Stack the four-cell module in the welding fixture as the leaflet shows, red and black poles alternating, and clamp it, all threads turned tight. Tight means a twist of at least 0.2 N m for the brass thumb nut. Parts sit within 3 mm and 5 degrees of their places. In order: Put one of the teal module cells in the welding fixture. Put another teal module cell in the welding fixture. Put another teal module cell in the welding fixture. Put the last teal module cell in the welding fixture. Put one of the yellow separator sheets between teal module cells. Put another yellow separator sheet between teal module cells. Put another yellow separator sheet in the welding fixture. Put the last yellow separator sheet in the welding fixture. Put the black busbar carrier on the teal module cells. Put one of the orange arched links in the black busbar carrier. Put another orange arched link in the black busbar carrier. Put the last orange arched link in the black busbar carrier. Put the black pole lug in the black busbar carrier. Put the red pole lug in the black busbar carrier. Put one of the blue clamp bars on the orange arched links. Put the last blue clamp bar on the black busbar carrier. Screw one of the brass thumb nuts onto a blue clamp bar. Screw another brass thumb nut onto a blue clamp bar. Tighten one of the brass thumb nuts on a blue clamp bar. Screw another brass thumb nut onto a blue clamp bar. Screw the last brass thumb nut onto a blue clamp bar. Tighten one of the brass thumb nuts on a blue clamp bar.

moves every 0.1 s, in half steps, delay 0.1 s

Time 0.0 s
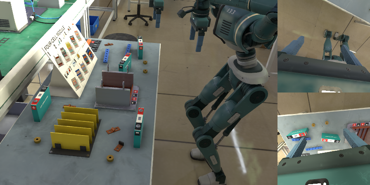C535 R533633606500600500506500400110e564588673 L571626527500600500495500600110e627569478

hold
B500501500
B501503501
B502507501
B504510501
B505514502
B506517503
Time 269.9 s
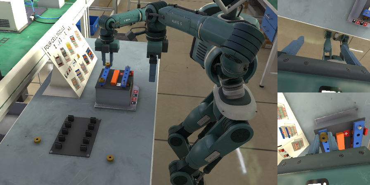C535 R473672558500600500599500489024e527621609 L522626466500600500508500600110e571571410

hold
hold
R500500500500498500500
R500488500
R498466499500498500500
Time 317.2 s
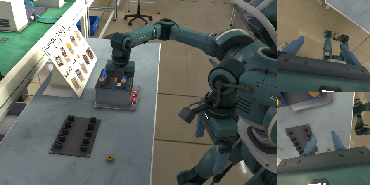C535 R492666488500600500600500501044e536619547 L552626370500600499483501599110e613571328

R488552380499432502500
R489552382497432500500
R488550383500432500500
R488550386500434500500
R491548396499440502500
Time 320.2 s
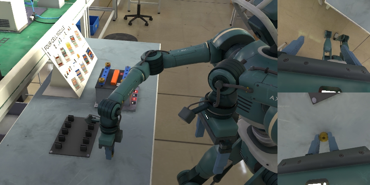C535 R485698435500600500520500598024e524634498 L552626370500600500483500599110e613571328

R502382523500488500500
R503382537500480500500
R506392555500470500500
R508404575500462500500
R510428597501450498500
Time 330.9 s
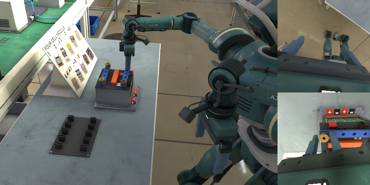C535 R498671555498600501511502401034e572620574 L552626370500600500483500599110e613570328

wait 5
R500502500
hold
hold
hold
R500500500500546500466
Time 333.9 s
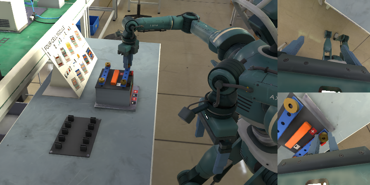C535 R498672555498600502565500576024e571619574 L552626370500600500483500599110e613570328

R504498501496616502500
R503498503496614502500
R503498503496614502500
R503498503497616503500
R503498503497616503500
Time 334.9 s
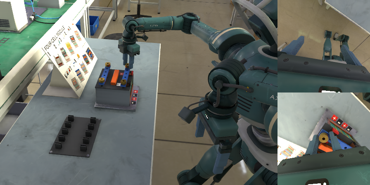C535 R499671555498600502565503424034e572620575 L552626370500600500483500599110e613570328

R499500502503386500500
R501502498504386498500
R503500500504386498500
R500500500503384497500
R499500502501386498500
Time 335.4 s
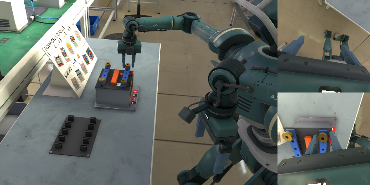C535 R499672555498600501597501525034e572619575 L552626370500600500483500599110e613570328

R500500500501386498500
R502500501503386500500
R500500500503384500500
R499500502504386498500
R499500502504386498500
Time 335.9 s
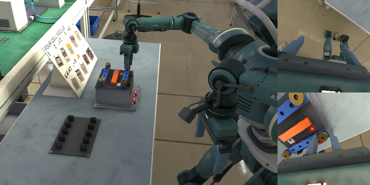C535 R499672555498600501527499596034e572620575 L552626370500600500483500599110e613570328

R499500502503386500500
R500500500501386498500e502492501 Le499500502
R500500500503386497500
R499498502504386498500
R500500500504386498500
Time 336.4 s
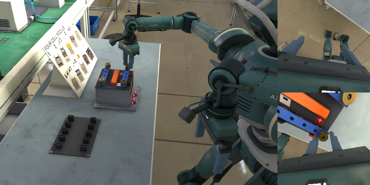C535 R499672555498600502431497572034e572619575 L552626370500600500483500599110e613570328

R500500500501386498500
R500500500501388498500
R498500499501388498500
R498500499504386498500
R498500499504386498500
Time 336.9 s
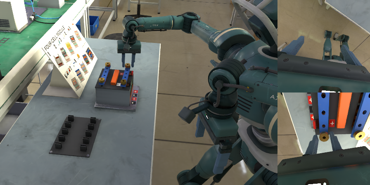C535 R499672555498600502403498477034e572619575 L552626370500600500483500599110e613570328

R500500500504384498500
R500500500503384497500
R500500500503386497500
R501500498501386498500
R501500498503394500500
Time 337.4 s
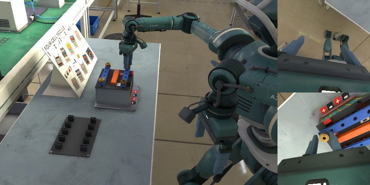C535 R498672555498600502471501404034e571620574 L552626370500600500483500599110e613570328

R500500500503432500500
hold
hold
hold
R500500500497546500466
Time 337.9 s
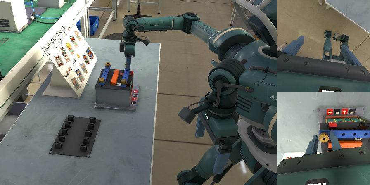C535 R498672555497600502511502401034e572620575 L552626370500600500483500599110e613570328

R500500500497592500500
R500500500497612500500e499494502
R500500503497614503500 Le498506496
R500500503497614503500
R500500503497614503500
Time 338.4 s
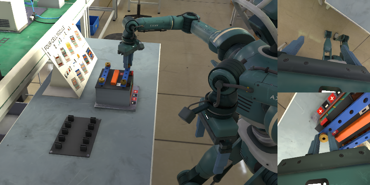C535 R498672555497600502433500425024e572619575 L552627370500600500483500599110e613570328

R501500506496614502500
R501500506496616502500e500496503
R502500504497616503500
R503500505497616503500
R503500505497616503500
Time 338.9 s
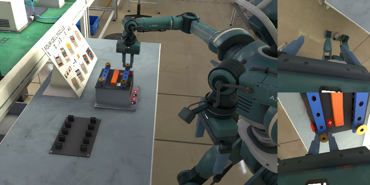C535 R498672555499600502402498519024e571619574 L552626370500600500483500599110e613570328

R503500505497614503500
R503500505499614502500
R506500505499616502500
R506500505499614502500
R506500505499614502500
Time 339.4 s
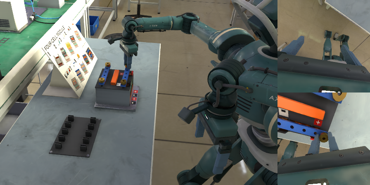C535 R498672555498600501467498595024e571620574 L552626370500600500483500599110e613570328

R506500502497616500500e503494503
R506500502497614500500
R506500502497614500500
R506500502497614500500
R507500501496616502500
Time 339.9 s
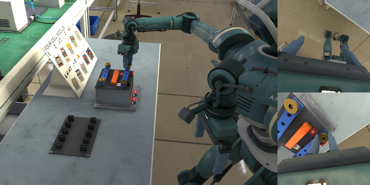C535 R498672555498600502565500576024e571619574 L552626370500600500483500599110e613570328

R506500499496614502500
R506500499496614502500
R504500498496614502500
R503500500495614503500
R503500500495614503500
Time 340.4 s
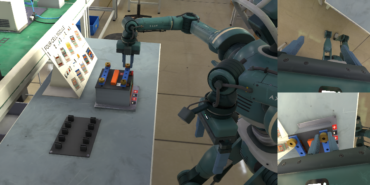C535 R498672555498600502598502482024e571620574 L552626370500600500483500599110e613570328

R503500500496614502500
R503500500496598502510
R503500500499522502500
R503500500500438500500e502492501 Le502500501
R500500500501394498500
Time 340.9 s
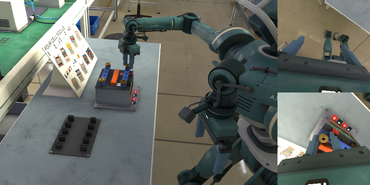C535 R499672555498600501571503429034e572620575 L552626370500600500483500599110e613570328

R499498502503386500500
R500500500504386498500
R501500498504386498500
R500500500504386498500
R502500501503384500500
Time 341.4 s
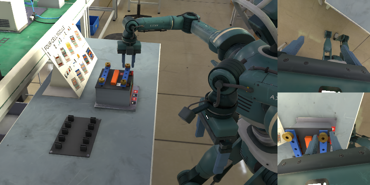C535 R499672555498600501597501525034e572619575 L552626370500600500483500599110e613570328

R502500501501386498500
R500500500503386497500
R499500502504386498500
R499500502503386500500
R500500500501386498500
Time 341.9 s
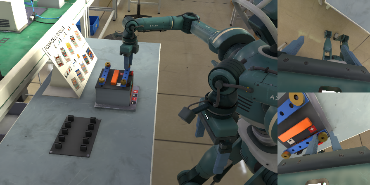C535 R499672555499600502528499596034e572620574 L552626370500600500483500599110e613570328

R500500500503386497500
R500500500504386498500
R499500502503386500500e502492501 Le502500501
R500500500501386498500
R499498502501388498500
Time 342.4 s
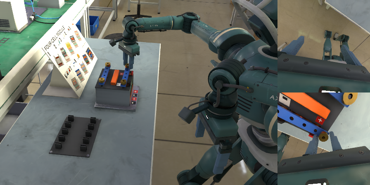C535 R499672555498600502431497572034e572619575 L552626370500600500483500599110e613570328

R500502500504386498500
R498500499504384498500
R498500499503386497500
R500500500501386498500
R500500500501386498500
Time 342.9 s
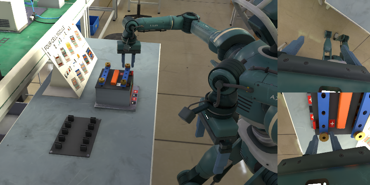C535 R498672555498600502403499477034e571619574 L552626370500600500483500599110e613570328

R500500500503386500500
R498500499504386498500
R500500500504386498500
R501500498503386497500
R501500498501392498500
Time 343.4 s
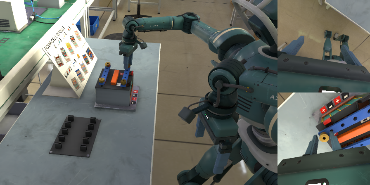C535 R498672555497600502471501404034e572620575 L552626370500600500483500599110e613570328

R500500500501432498500
R500500500503474500500
hold
R500500500500500500500
hold
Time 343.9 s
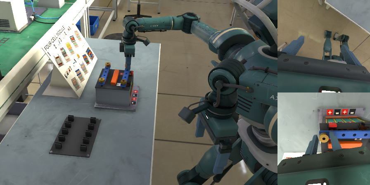C535 R499672555498600502512502401034e572620575 L552626370500600500483500599110e613570328

hold
R500500500499548502466
R500500500499594502500
R500500500496612502500e499494502
R500500503496614502500 Le498504499
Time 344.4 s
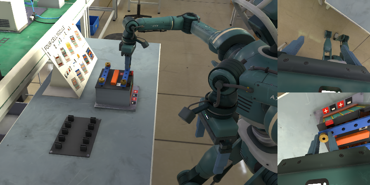C535 R499672555498600502469501405025e572620575 L552626370500600500483500599110e613570328

R500500503496616502500
R499500504497614503500
R501500506497614503500e500494503
R501500506497616503500
R501500506497616503500
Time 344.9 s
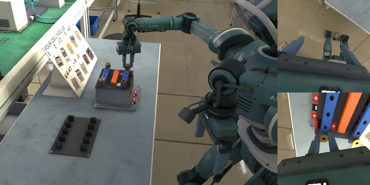C535 R498672554499600502402499478024e571620574 L552626370500600500483500599110e613570328

R503500505497614503500
R503500505497614503500
R503500505497616503500
R503500505499616502500
R506500505499616502500
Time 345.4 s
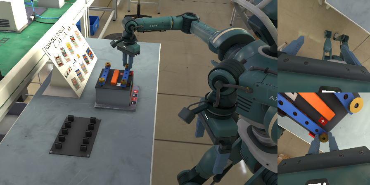C535 R498672555498600501432498573024e571620574 L552626370500600500483500599110e613570328

R506500505499614502500
R506500505497614500500
R506500502497614500500
R506500502497616500500e502492501 Le502500501
R506500502497614500500
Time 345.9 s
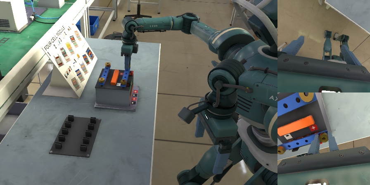C535 R498672555498600502529499596024e571620574 L552626370500600500483500599110e613570328

R507500501496614502500
R507500501496616502500
R506500499496616502500
R506500499494614501500
R504500498496612502500
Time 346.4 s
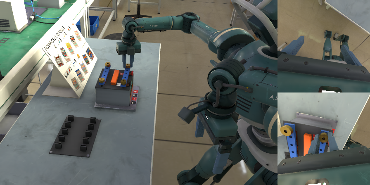C535 R498672555498600502597501523024e571619574 L552626370500600500483500599110e613570328

R503500500496614502500
R503500500496614502500
R503500500496614502500
R503500500497600503510
R503500500499524502500
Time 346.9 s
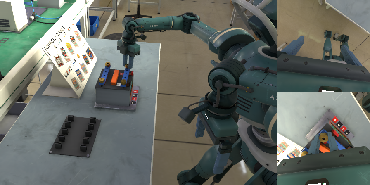C535 R498672555498600501577502436024e571620574 L552626370500600500483500599110e613570328

R501500498500438500500
R500500500501394498500
R500500500504386498500
R500500500504386498500
R500500500501384498500e500494503
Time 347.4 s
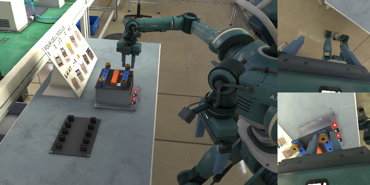C535 R499672555498600502599502483034e572620575 L552626370500600500483500599110e613570328

R502500501501386498500
R502498501503386500500
R500500500504386498500
R499500502504386498500
R499500502503386500500
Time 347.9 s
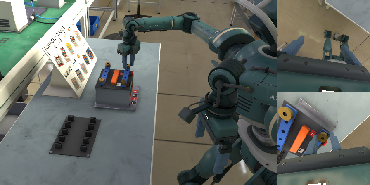C535 R499672555499600502564500577034e572619575 L552626370500600500483500599110e613570328

R500500500501384498500
R500500500503384497500
R500500500504386498500
R499500502503388500500
R500500500501386498500
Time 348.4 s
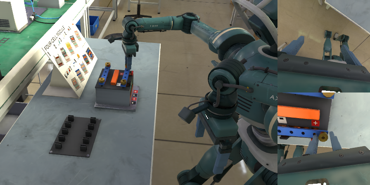C535 R499672555498600502466497594034e571620574 L552626370500600500483500599110e613570328

R500500500503386497500
R500500500504386498500
R498500499503386500500e502492501 Le502500501
R500500500501386498500
R499498502501386498500
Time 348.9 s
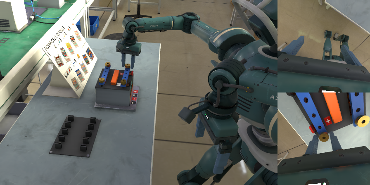C535 R499672555498600502402497518034e572619575 L552626370500600500483500599110e613570328

R500502500503386497500
R498500499504386498500
R498500499504386498500
R500500500503386500500
R500500500501386498500
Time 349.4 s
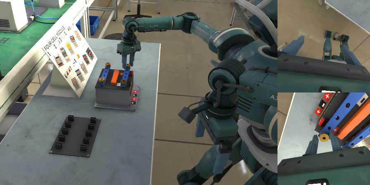C535 R498672555498600502427500432034e572619575 L552626370500600500483500599110e613570328

R501500498503384497500
R500500497504392498500
R500500500503432500500
R502500501500474500500
R500500500
